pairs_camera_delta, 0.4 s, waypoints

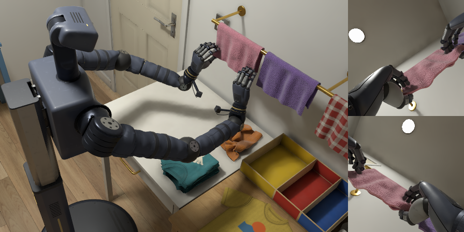R 306 -180 1511, 54 -82 21, -42 -48 -77, 26, tips 15 25 124, 21 66 125, 4 65 125, -13 67 121, -28 67 109. L 190 -286 1622, 83 -56 -3, 26 34 90, 23, tips 15 -26 124, 21 -62 126, 4 -65 125, -12 -65 122, -28 -65 109. Base. Camera 2095, 6 -72 -69

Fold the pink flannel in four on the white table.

R: position x=-2 y=+3 z=+1 rotation rx=-0.1 ry=-0.3 rz=+0.1 grip=-13 thumb thumb_x=+0 thumb_y=+6 thumb_z=+0 index index_x=+0 index_y=-7 index_z=+0 middle middle_x=+0 middle_y=-8 middle_z=+0 ring ring_x=+0 ring_y=-7 ring_z=+0 little little_x=+1 little_y=-8 little_z=+0 | L: position x=-3 y=+4 z=+1 rotation rx=-0.3 ry=-0.2 rz=+0.3 grip=-16 thumb thumb_x=+0 thumb_y=-8 thumb_z=+0 index index_x=+0 index_y=+11 index_z=+0 middle middle_x=+0 middle_y=+8 middle_z=+0 ring ring_x=+0 ring_y=+8 ring_z=+0 little little_x=+0 little_y=+8 little_z=+0 | base forward=+0 left=+0 turn_left=+0.0
